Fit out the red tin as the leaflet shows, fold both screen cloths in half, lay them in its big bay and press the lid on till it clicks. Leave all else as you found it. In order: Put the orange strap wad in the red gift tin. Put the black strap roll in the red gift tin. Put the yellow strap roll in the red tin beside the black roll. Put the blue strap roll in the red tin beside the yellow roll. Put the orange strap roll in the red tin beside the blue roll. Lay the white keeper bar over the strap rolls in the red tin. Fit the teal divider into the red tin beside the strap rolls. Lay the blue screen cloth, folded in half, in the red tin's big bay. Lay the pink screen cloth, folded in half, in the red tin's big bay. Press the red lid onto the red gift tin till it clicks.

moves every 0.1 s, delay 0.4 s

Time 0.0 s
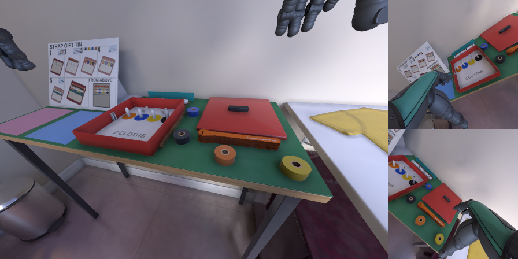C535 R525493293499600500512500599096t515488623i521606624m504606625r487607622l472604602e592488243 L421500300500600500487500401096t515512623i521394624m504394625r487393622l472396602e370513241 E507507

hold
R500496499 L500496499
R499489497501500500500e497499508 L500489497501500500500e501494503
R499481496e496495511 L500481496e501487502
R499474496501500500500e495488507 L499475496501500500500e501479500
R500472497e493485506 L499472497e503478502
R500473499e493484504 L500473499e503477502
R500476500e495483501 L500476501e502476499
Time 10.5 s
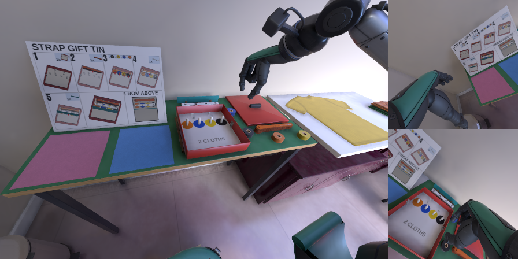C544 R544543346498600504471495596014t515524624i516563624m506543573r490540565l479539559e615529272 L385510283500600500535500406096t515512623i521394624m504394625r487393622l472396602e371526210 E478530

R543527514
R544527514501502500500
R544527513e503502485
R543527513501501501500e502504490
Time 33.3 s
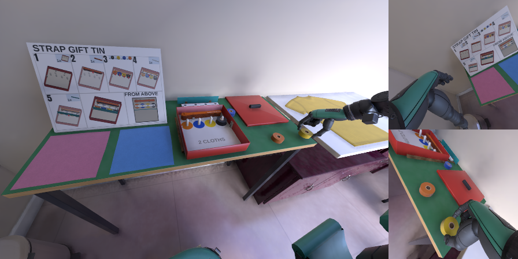C544 R630585355500600501435499576027t515517624i515575625m507544564r491541557l479541552e618532262 L385511283500600500535500406096t515512623i521394624m504394625r487393622l472396602e371526209 E478530

R449498507500504501500
R448499506500504501500
R448500505500504501500
R449500505500504501500
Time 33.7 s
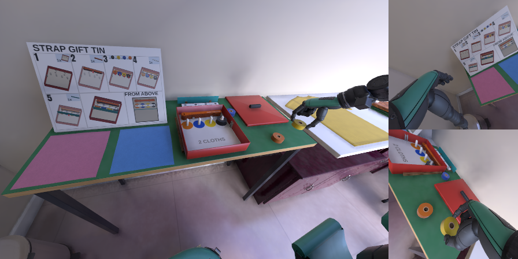C544 R611575357500600501439500579028t515517624i515575625m507545563r490542557l478542551e620531257 L385510283500600500535500406096t515512623i521394624m504394625r487393622l472396602e371526210 E478530

R449500506500504500500
R449500506500504500500
R449500506500504501500
R449499506500504501500
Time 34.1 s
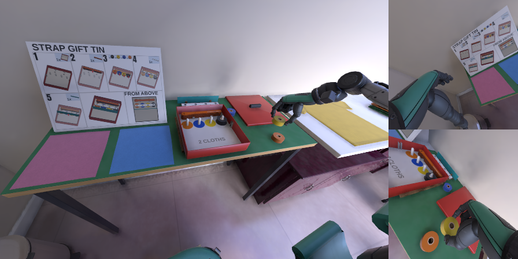C544 R589575360499600500444500583028t514517624i515575625m507545563r490542556l478542551e619530259 L385510283500600500535500406096t515512623i521394624m504394625r487393622l472396602e371526210 E478530

R449499506500504500500
R449500506500504500500
R449500506500504501500
R449500506501504501500
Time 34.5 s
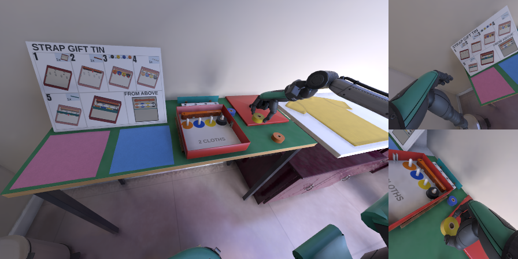C544 R567575363499600500449500586028t514517624i515575625m507545563r490542556l478542551e617530267 L385510283500600500535500406096t515512623i521394624m504394625r487393622l472396602e371526210 E478530

R450500505501504500500e481502532
R452501505500504500500
R455502505500504500500
R465505504500503500500
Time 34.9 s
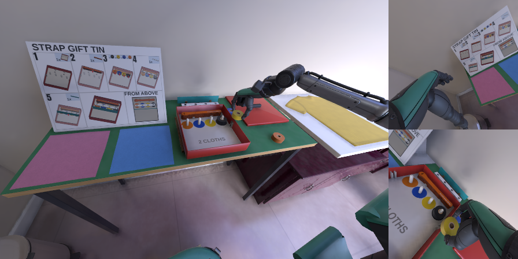C544 R548575366499600499453500588028t514517624i515575625m507545563r490542556l478542551e613532276 L385510283500600500535500406096t515512623i521394624m504394625r487393622l472396602e371526210 E478530

R477504503
R489502501
hold
hold
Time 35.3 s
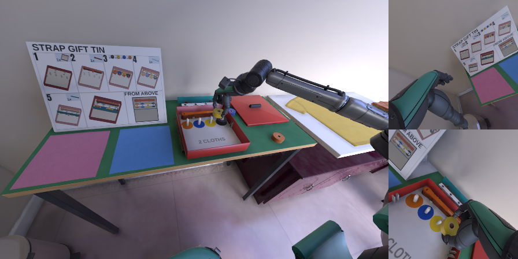C544 R526577368499600499459500591028t514517624i515575625m507545563r490542556l478542551e602533291 L385510283500600500535500406096t515512623i521394624m504394625r487393622l472396602e372526210 E478530

hold
R500505500
R500511500
R501513500t502512498r500501499
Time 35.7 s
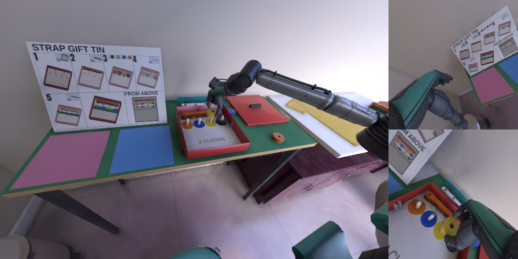C544 R523577369499600500459500591028t514517624i515575625m507545563r490542556l478542551e601534293 L385510283500600500535500406096t515512623i521394624m504394625r487393622l472396602e371526210 E478530

R501513499500501500500
R500515499
R500516500
R500516500
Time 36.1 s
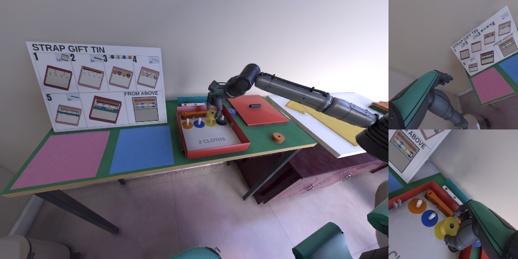C544 R523581369499600500459500591028t514517624i515575625m507545563r490542556l478542551e601535293 L385510283500600500535500406096t515512623i521394624m504394625r487393622l472396602e371526210 E478530

R500513499
R500507499
hold
hold
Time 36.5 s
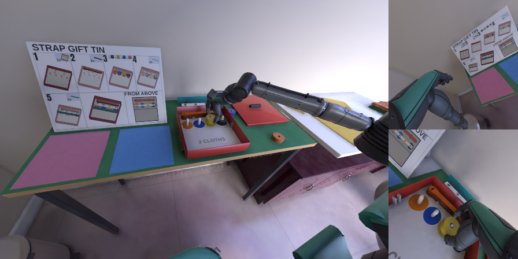C544 R523587369499600500460500592028t515517624i515575625m507545563r490543556l478542551e601536293 L385510283500600500535500406096t515512623i521394624m504394625r487393622l472396602e371526210 E478530

R500501500
Rt501509499i501491499
Rt500503500i500497500
Rt500499500i500501500
Rt500499500i500501500
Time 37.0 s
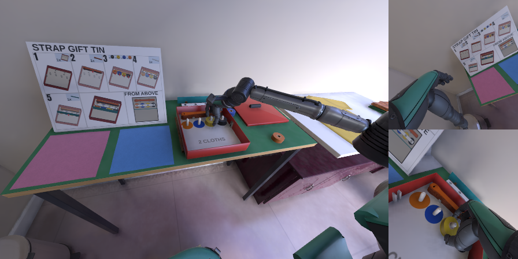C544 R523590369499600500460500592027t515517624i515575625m507545563r490543556l478542551e601537293 L385510283500600500535500406096t515512623i521394624m504394625r487393622l472396602e371526210 E478530

Rt500498500i500502500
Rt500498500i500502500
Rt500497500i500503500
R500499500t500498500
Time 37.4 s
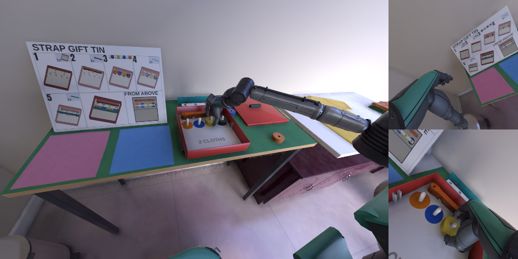C544 R523590369499600500460500592030t515516624i514577625m507545563r490543556l478542551e601537293 L385510283500600500535500406096t515512623i521394624m504394625r487393622l472396602e371526210 E478530

Ri500503500
hold
R500498500
R501492501
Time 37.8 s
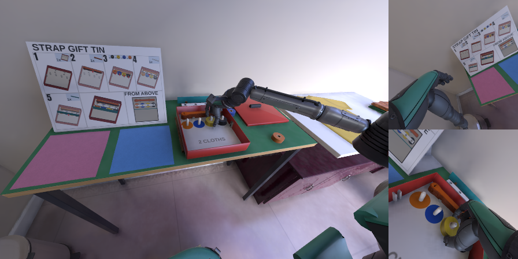C544 R523590369499600500460500592033t515514624i514578625m507545563r490543556l478542551e601537293 L385510283500600500535500406096t515512623i521394624m504394625r487393622l472396602e371526210 E478530

R502483502t500498500i500503500m500500501r500499501l500500501
R509475506500502500500t500495500i500505500m500499505r500498504
R517472512500503500500m500498507l501498505
R526478520500505500500m500499507r500499507l500499503
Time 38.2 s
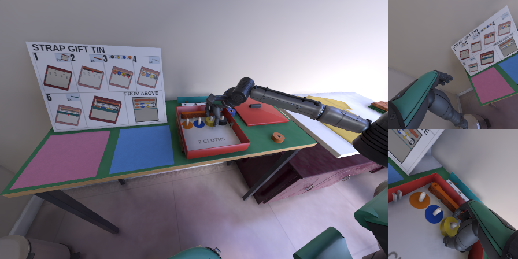C544 R523589369499600500460500592035t515513624i514581625m507545563r490543556l478542551e601536293 L385510283500600500535500406096t515512623i521394624m504394625r487393622l472396602e371526210 E478530

R532489525500506500500m500500506l500499502
R536496528500507500500r500500504l501498503e501496499
R536500527500507500500m500501503r500500502
R534502526500507500500r500500502l501499503
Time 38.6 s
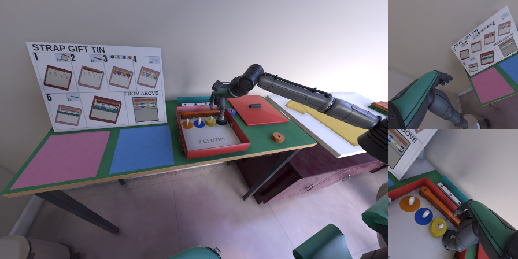C544 R528579373499600500463499593040t515509624i514585625m507543569r490541559l479540554e602535292 L385510283500600500535500406096t515512623i521394624m504394625r487393622l472396602e372526210 E478530

R531504523500506500500
R523504518501505500500
R515504512501503499500l500501501
R508502505
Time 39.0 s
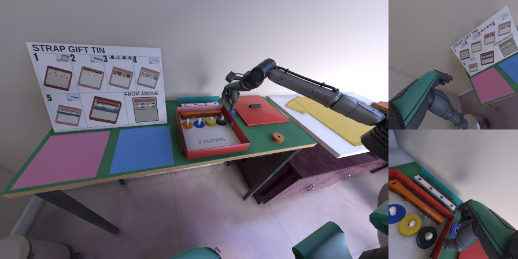C544 R544578384498600500472500596042t515508624i514585625m507544574r490541565l479538558e602534292 L385510283500600500535500406096t515512623i521394624m504394625r487393622l472396602e371526210 E478530

R502500501
R500499500
hold
hold
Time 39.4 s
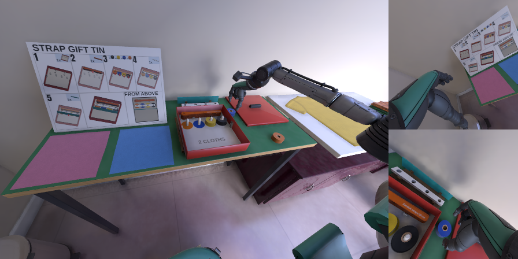C544 R553580391499600500478500598042t515508624i514585625m507544574r490541566l479539559e601534293 L385510283500600500535500406096t515512623i521394624m504394625r487393622l472396602e371526209 E478530

hold
hold
R500499499
hold
R500499500
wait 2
R500507500
R500515499
R500519499
R500520500
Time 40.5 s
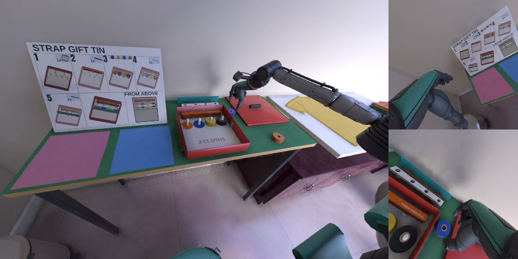C544 R553580391499600500478500598042t515508624i514585625m507544574r490541566l479539560e601534293 L385510283500600500535500406096t515512623i521394624m504394625r487393622l472396602e371526210 E478530

R500517500
R500514499
R500507499
R500502500
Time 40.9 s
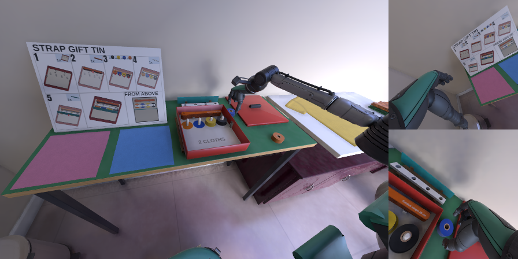C544 R553586391499600500478500598042t515508624i514585625m507544574r490541566l479539560e601536293 L385510283500600500535500406096t515512623i521394624m504394625r487393622l472396602e371526209 E478530

hold
Rt500505500i500494500
Rt500511500i500488500
Rt500511500i500488500
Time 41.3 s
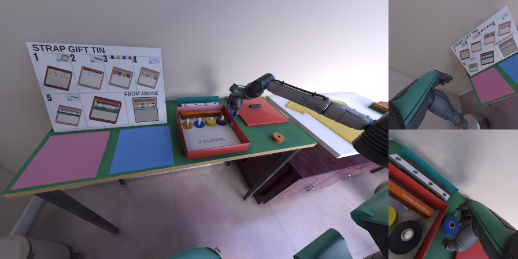C544 R553591391499600500478500598042t515508624i514585625m507544574r490541566l479539560e601537293 L385510283500600500535500406096t515512623i521394624m504394625r487393622l472396602e371526210 E478530

Rt500510500i500488500
Rt501499500i501498500
Rt501503499i501494499m500500499r500500499l500500499
Rt501509499i502491498m500500497r500500497l500500497
Rt500512498i501490498
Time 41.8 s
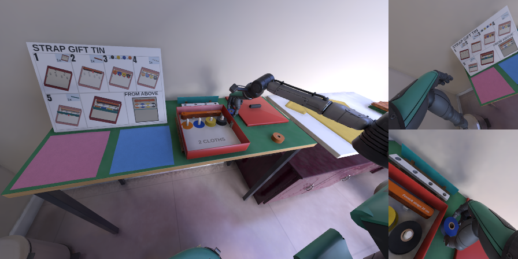C544 R553591391499600500478500598029t515516625i514576626m507544574r490541566l479539560e601537293 L385510283500600500535500406096t515512623i521394624m504394625r487393622l472396602e371526209 E478530

Rt500514498i501489498m500500497r500500497l501500497
Rm500500497r500500497l501501498
Rt501512498i501488498m500500497l501501498
Rm500500497r500500497l500500498
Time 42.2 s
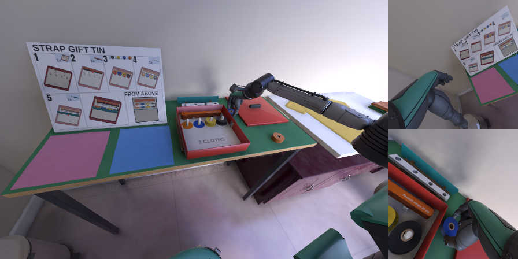C544 R553591391499600500478500598029t515515624i515574625m507544572r490541564l479539558e601537293 L385510283500600500535500406096t515512623i521394624m504394625r487393622l472396602e371526209 E478530

hold
R500494500m500500497r500500497l500500498
R500485500
R496474497m500500497r499501498l500501498
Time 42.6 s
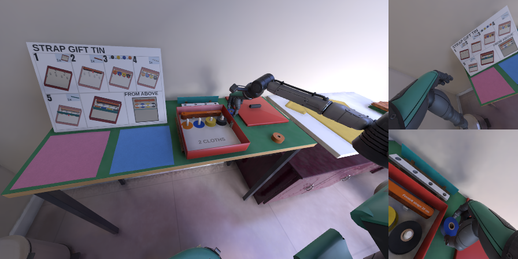C544 R553591391499600500478500598028t514516624i515574625m507544568r490541560l479540554e601537293 L385510283500600500535500406096t515512623i521394624m504394625r487393622l472396602e371526209 E478530

R489465493
R479467488e499490502
R467480481t502512499m500501498r500501499l500501499
R460491476
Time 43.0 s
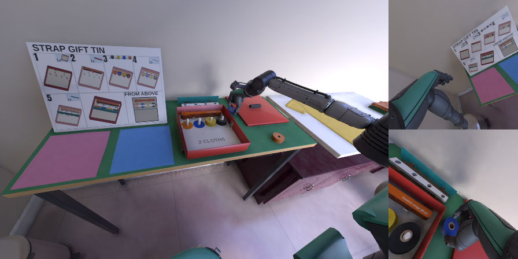C544 R552585391499600500478500598028t515516624i515574625m507544565r490541558l479540552e601536293 L385510283500600500535500406096t515512623i521394624m504394625r487393622l472396602e371526209 E478530

R457497474
R457499474
R457500474
R458500474
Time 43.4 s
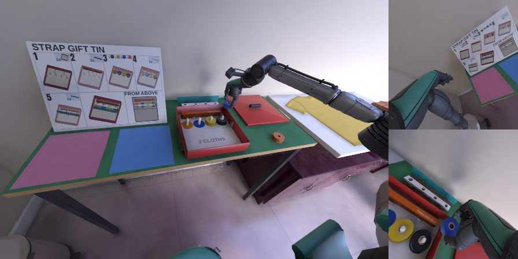C544 R539575383499600500478499598028t515516624i515574625m507545563r490542556l478542551e600533294 L385510283500600500535500406096t515512623i521394624m504394625r487393622l472396602e372526210 E478530

R459501475499500501500e486498512
R466503480
R477505486
R487505491
